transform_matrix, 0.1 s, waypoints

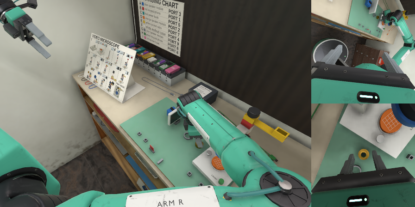R 575 -402 56, 10 -29 -95, -95 -32 0, 48. L 405 145 406, 13 -64 -76, -17 -77 62, 110. Camera 132 -470 651, 62 40 -68, 52 -85 -3
right matrix: 0.307 -0.946 0.103 0.575 -0.899 -0.324 -0.294 -0.402 0.312 -0.002 -0.950 0.056; gripper: 0.048
left matrix: 0.976 -0.173 0.129 0.405 -0.051 -0.766 -0.641 0.145 0.209 0.620 -0.756 0.406; gripper: 0.110

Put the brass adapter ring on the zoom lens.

right matrix: 0.307 -0.946 0.103 0.575 -0.899 -0.324 -0.294 -0.403 0.312 -0.002 -0.950 0.054
left matrix: 0.977 -0.171 0.128 0.405 -0.051 -0.766 -0.640 0.144 0.208 0.619 -0.757 0.406
